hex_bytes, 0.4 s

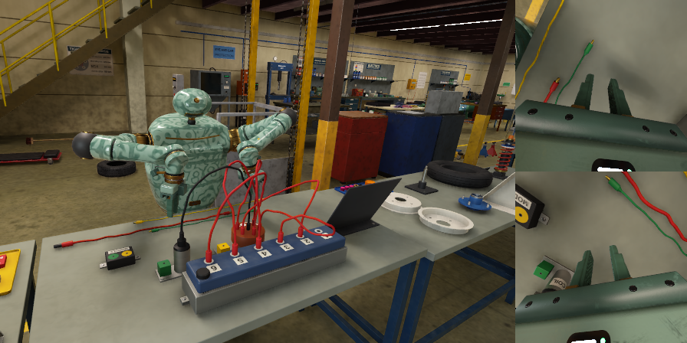R -284 501 1017, -7 100 1, 17 1 99, 28. L 12 506 1246, 17 96 22, 79 0 -61, 25. Base. Camera 627, 2 31 95, 100 -6 0

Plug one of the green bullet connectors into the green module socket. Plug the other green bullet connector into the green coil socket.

9558C98A3882A8C577BDC89275D8AA7809D2958C53800800800
